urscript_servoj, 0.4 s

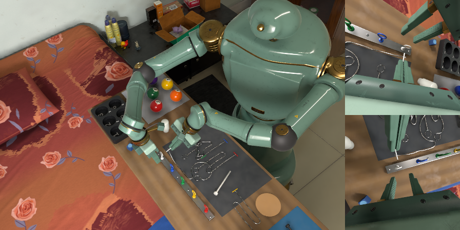R joints 80 44 -58 82 125 -118 -82, 587 -258 52, -11 27 -96, 43 88 20, 35. L joints 98 -11 -98 82 73 -71 107, 510 -220 51, 37 -43 -83, -33 -89 31, 1. Torso joints 163. Base. Camera 1119 228 1191, -51 -36 -78, -51 86 -7
servoj([1.4006, 0.7624, -1.0174, 1.4360, 2.1826, -2.0538, -1.4326]) # right
rq_move(173) # right
servoj([1.7067, -0.1850, -1.7018, 1.4379, 1.2816, -1.2399, 1.8732]) # left
rq_move(252) # left
set_torso([0.163])
set_base([0.000, 0.000, 0.0000])

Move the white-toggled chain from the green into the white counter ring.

servoj([1.3885, 0.7772, -1.0141, 1.4460, 2.1817, -2.0493, -1.4418]) # right
servoj([1.6985, -0.2035, -1.6976, 1.3938, 1.2808, -1.2239, 1.8427]) # left
rq_move(255) # left
